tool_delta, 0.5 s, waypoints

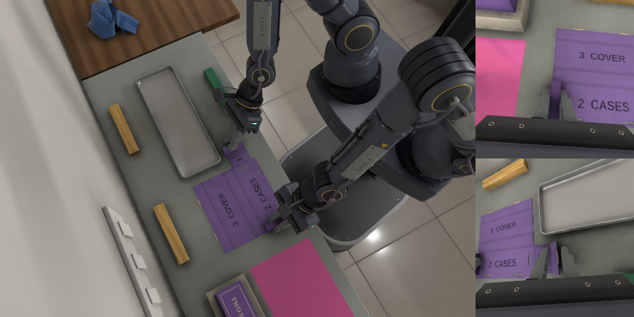R -19 990 425, -32 82 -48, -42 33 85, 22. L 93 1004 206, -46 86 -24, -46 0 89, 15. Base. Camera 1021, 0 93 36, 100 0 0

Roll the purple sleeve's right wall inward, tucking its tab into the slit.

R492487513478500486500 L494499508500499500497 B500500500
